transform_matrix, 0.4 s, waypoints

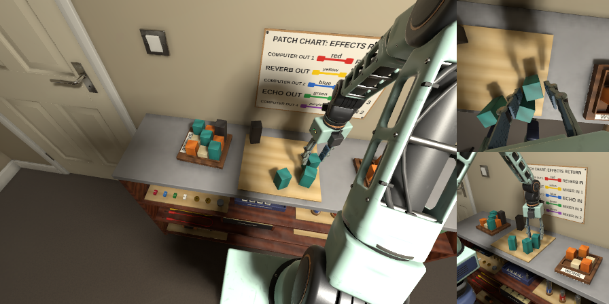R 479 -84 929, -1 0 -100, 35 -93 0, 58. Base. Camera -8 147 1569, 58 10 -81, 16 -99 0
matrix: 0.935 0.355 -0.008 0.479 0.355 -0.935 0.000 -0.084 -0.007 -0.003 -1.000 0.929; gripper: 0.058
base: 0.000 0.000 0.000

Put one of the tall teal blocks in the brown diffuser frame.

matrix: 0.935 0.355 -0.005 0.479 0.355 -0.935 -0.001 -0.084 -0.005 -0.001 -1.000 0.929; gripper: 0.018
